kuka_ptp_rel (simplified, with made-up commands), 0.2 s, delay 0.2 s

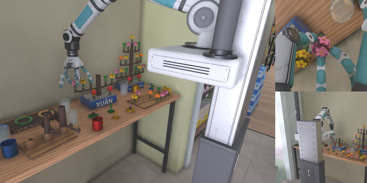R joints -13 61 71 0 48 24, 700 148 173, 0 0 -100, 98 -19 0, 33, tips 0 -24 146, 90 -29 144, 14 20 146, -14 20 146, -90 -29 145. Torso joints 848. Base. Camera -183 727 500, 56 -75 -34, -79 -61 5

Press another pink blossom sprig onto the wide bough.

PTP_REL {A1 0.35, A2 -2.86, A3 1.99, A4 -0.02, A5 0.89, A6 -0.59}
GRIP(44.0)
SET_index({index_x 3.1, index_y -0.7, index_z -2.7})
SET_middle({middle_x 0.7, middle_y 0.0, middle_z 1.0})
SET_little({little_x -4.9, little_y -2.0, little_z -3.6})
